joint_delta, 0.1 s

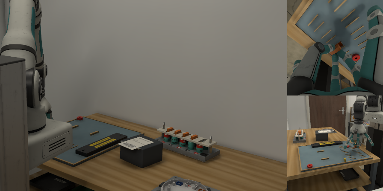R joints -35 32 116 0 32 137, 449 269 60, 0 0 -100, -21 -98 0, 11, tips 0 -13 147, 99 -32 140, 8 11 147, -7 11 147, -101 -33 139. Torso joints 739. Base. Camera -782 -792 644, 87 43 -26, 45 -89 4

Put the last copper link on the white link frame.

R501496501500503499489t500505497i499500501m498497497r502496498l503500502 B500500500
